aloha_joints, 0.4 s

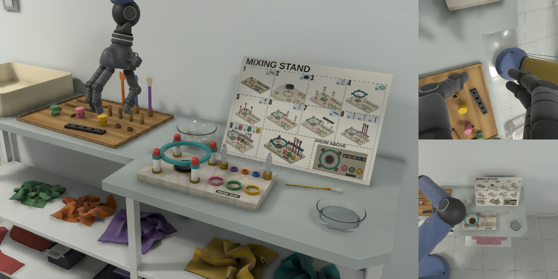R joints 109 26 -121 106 -70 24 -19, 673 -123 130, -25 -5 -97, -96 -8 26, 81, tips 0 -53 177, 15 50 178, -15 51 178. Torso joints 742. Base. Camera 134 -1137 518, 62 68 -40, 75 -66 3
[1.903, 0.452, -2.115, 1.845, -1.225, 0.416, -0.337, 0.53, 0.000, -0.053, 0.177, 0.015, 0.050, 0.178, -0.015, 0.051, 0.178, 0.742, 0.000, 0.000, 0.000]

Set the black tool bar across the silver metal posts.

[1.876, 0.237, -2.089, 1.839, -1.223, 0.444, -0.476, 0.53, 0.000, -0.052, 0.177, 0.015, 0.050, 0.178, -0.015, 0.051, 0.178, 0.742, 0.000, 0.000, 0.000]
